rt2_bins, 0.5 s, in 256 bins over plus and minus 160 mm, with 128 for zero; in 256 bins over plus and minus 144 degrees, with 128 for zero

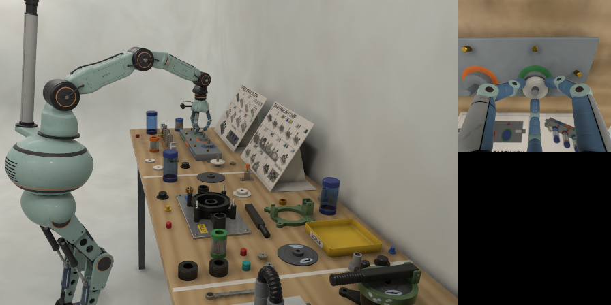R 652 -88 67, -1 0 -100, 86 51 -1, 38, tips 0 -26 147, 24 13 146, -23 14 146. Base. Camera -811 -1753 641, 68 67 -30, 71 -70 5

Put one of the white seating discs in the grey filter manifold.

0 128 128 126 128 128 128 174 128 120 129 137 133 130 119 133 130 128 128 128
